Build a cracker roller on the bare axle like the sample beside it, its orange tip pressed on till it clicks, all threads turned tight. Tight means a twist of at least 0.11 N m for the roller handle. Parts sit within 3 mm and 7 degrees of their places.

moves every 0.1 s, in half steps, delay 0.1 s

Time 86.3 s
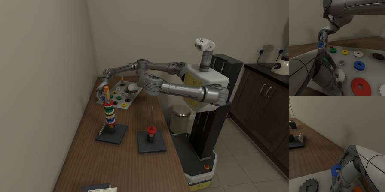C531 R419667510531587461421500439024t515523622i517577623m507549567r489547560e498619591 L472666538487587548596500526029t514481624i517419624m507451567r489454560e515596438

hold
R508486493 L506486492
R520470483e501484503 L509468478500498500500
R537452465499498502500e503470508 L518448455500496500500
R555444447 L527438431500494500500
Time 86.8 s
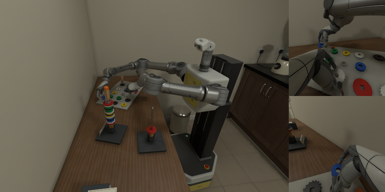C531 R424660505531587460421500438024t515523622i517577623m507549567r489547560e499615593 L474658531486587548596500528029t514481624i517419624m507451567r489454560e515592433

R566442434500496500500 L533436414500492500500
R569448427 L533438407500490500500
R569452427500496500500 L533442405498492499500
R568454426500496500500 L533444405499492497500
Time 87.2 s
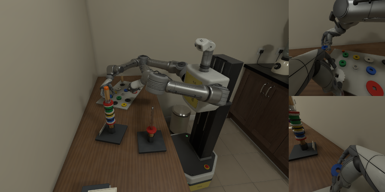C531 R438649490531587462423500437024t515523622i517577623m507549567r489547560e500608593 L481646512482586547594500534029t514481624i517419624m507451567r489454560e520581416

R567452422500496500500e489472477 L536444404499490497500
R568454420498496499500 L537446402500490500500
R567456419498496499500 L535448401500492500500
R564458420500496500500 L535450401498492499500
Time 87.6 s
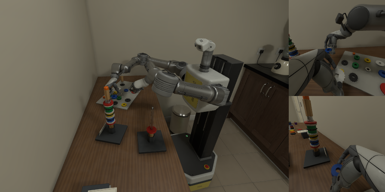C531 R450641475532587462424500435024t515523622i517577623m507549567r489547560e497603589 L487636494479586547592500540029t514481624i517419624m507451567r489454560e528573397

R563458417 L535450401498490499500
R561458416500496500500 L535450401498490499500
R559458416e480476441 L537452402499492497500e575476415
R558458415498496499500e482474438 L536452400499492497500e583480414
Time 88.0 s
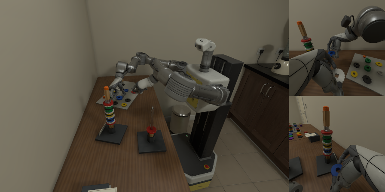C531 R462633458533587463426500433024t515523622i517577623m507549567r489547560e493598578 L494626473477586545589500546029t514481624i517419624m507451567r489454560e542567379

R558458413 L536452400500492500500e591486415
R557460412500496500500 L536454400500490500500
R554460413 L536456400498490499500
R550460411498498499500 L536456400498492499500
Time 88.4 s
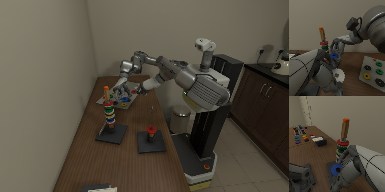C531 R475623437534587464427500431024t515523622i517577623m507549567r489547560e490593563 L502615449473586543585500553029t514481624i517419624m507451567r489454560e563565362

R549460410498498499500 L538456400498492499500t503485496i501514497
R547460409500496500500e499472411 L536458400498490499500
R544462415e504472415 L536462400501490498500
R537466425499498502500e507478423 L536464400501492498500
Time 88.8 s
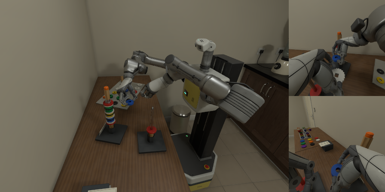C531 R483616420536587465429501430024t515523622i517577623m507549567r489547560e490587544 L508608430471586541582500558029t515480623i516418625m507451567r489454560e587568349

R529474441497498501500 L536468400500492500500
R520480459 L536474400498490499500
R511488478 L535486406498490499500
R504492493 L532500418498492499500
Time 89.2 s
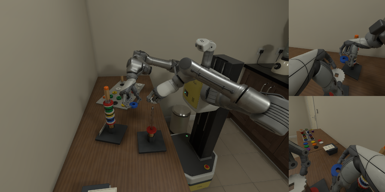C531 R488612409536587465430500429024t515523622i517577623m507549567r489547560e491584535 L515603408469586539578500563029t515479623i516418625m507451567r489454560e612574344

L524510434
L518512455500498500500
L510510476
hold
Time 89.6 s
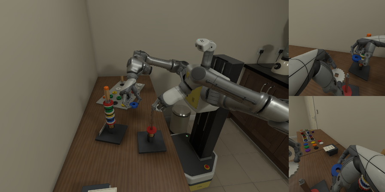C531 R488612409536587465430500429024t515523622i517577623m507549567r489547560e491584534 L519606397468586539576500564029t515479623i516418625m507451567r489454560e625577344

hold
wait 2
R503498504
R502498505 L502498505
R501500507
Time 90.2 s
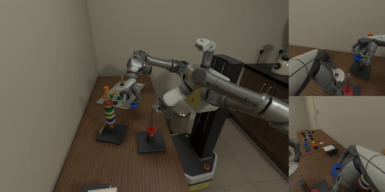C531 R488612409536587465430500429024t515523622i517577623m507549567r489547560e491585535 L519606397468587538576500565029t515479623i516418625m507451567r489454560e625577344

hold
R503498504
hold
L500496504
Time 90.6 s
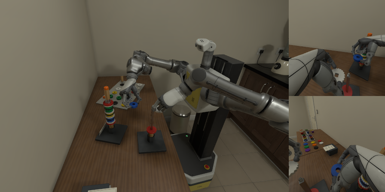C531 R488612410536587465430500429024t515523622i517577623m507549567r489547560e491585535 L519606397468587538576500565029t515479623i516418625m507451567r489454560e624577344

L492496516
L481498531
L472500540
L470500539e441484502
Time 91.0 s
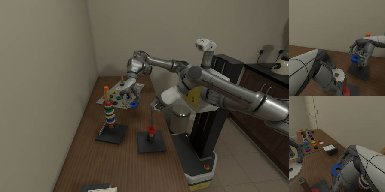C531 R488612410536587465430500429024t515523622i517577623m507549567r489547560e491585535 L515606402468587538576500564029t515479623i516418625m507451567r489454560e616576343

L479500530t502487497i502516495
L491500518499502502500
L498504508
L503508504
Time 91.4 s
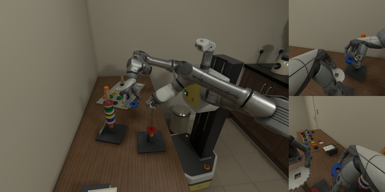C531 R488612410536587465430500429024t515523622i517577623m507549567r489547560e491585535 L512607406468587538577500564029t515480623i516418625m507451567r489454560e611574344

L501512503
L501516503
L503516504
R503496504 L503518504
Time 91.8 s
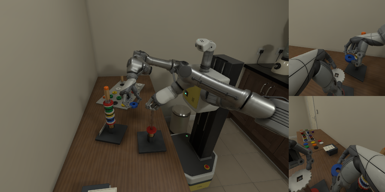C531 R488613410536586465430500429024t515523622i517577623m507549567r489547560e491585535 L512610406468587538577500564029t515480623i516418625m507451567r489454560e611575343

R510484503500496500500 L502524501
R519472503500492500500 L502532501
R539468502502490501500 L501548503
R559472502502486501500 L503564504
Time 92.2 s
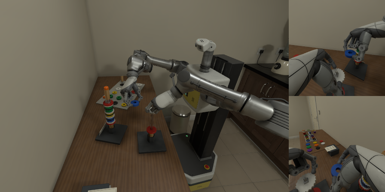C531 R494608410537587467434500425024t515523622i517577623m507549567r489547560e492582534 L512620406468587538577500564029t515480623i516419625m507451567r489454560e611576343

R565482503500486500500 L503574504
R561494503500488500500e503492495 L503576504
R545502504e502494496 L501574503
R530506503e500500500 L502572501
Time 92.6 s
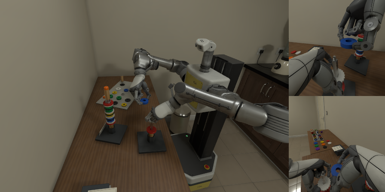C531 R505607410539587470439500421024t515523622i517577623m507549567r489547560e492580534 L512636406468586539577500564029t515480623i516419625m507451567r489454560e608579342

R516504503 L504566502
L503558504
L503538504
L502520501t502489498i502513496
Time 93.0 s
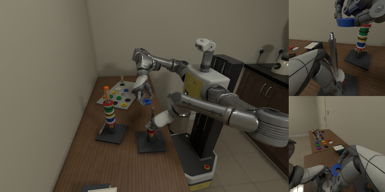C531 R506607410539587470439500421024t515523622i517577623m507549567r489547560e492580534 L512647406468586539577500564029t515480623i516419625m507451567r489454560e605582341

L502508501t501496500i501505499
Lt500500501i500500501
Lt500501501i500499501
Lt500502501i500499501
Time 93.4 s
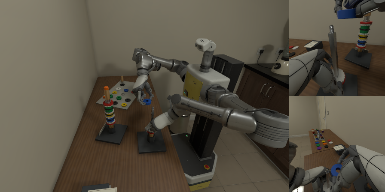C531 R506607410539587470439500421024t515523622i517577623m507549567r489547560e492580534 L512648406468586538577500564029t515480624i517418625m507451567r489454560e605583341

Lt500502502i500498502
hold
Lt500501501i499498502
hold
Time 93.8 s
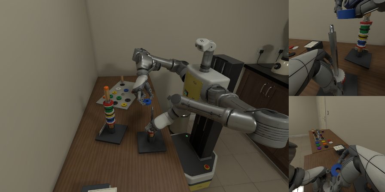C531 R506607410540587470439500421024t515523622i517577623m507549567r489547560e492580534 L512648406468587538577500564032t514482626i516416627m507451567r489454560e604583341

L501498503
hold
L507496495
L518492482
